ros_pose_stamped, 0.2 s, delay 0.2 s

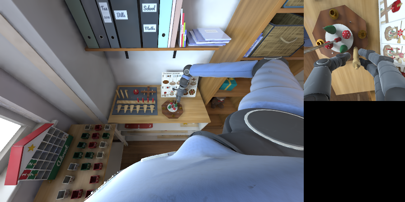R 620 -551 122, 0 1 -100, 79 -61 -1, 20, tips 0 -22 176, 15 20 178, -15 20 178. Base. Head -23 53. Camera 124 -39 979, 55 -23 -80, -39 -92 0
pose: {position: {x: 0.6201, y: -0.5514, z: 0.1218}, orientation: {x: -0.897, y: -0.442, z: -0.001, w: 0.005}}
gripper: {position: 0.0198}
thumb: {thumb_x: 0.0000, thumb_y: -0.0220, thumb_z: 0.1764}
index: {index_x: 0.0152, index_y: 0.0204, index_z: 0.1778}
middle: {middle_x: -0.0152, middle_y: 0.0203, middle_z: 0.1781}
base: {forward: 0.0000, left: 0.0000, turn_left: 0.000}
head: {pan: -0.403, tilt: 0.926}

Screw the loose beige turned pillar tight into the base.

pose: {position: {x: 0.6205, y: -0.5543, z: 0.1222}, orientation: {x: -0.659, y: -0.752, z: 0.001, w: 0.007}}
gripper: {position: 0.0204}
thumb: {thumb_x: 0.0000, thumb_y: -0.0224, thumb_z: 0.1764}
index: {index_x: 0.0152, index_y: 0.0201, index_z: 0.1776}
middle: {middle_x: -0.0152, middle_y: 0.0208, middle_z: 0.1780}
head: {pan: -0.401, tilt: 0.925}
